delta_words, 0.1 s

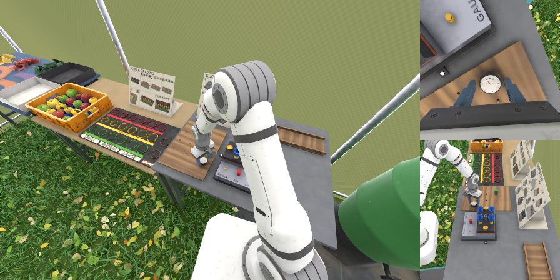R -34 695 447, 1 100 0, -76 0 -64, 59. Base. Camera 737, 0 76 64, 100 0 0

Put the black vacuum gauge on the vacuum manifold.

R up 1 close 40 B500500500
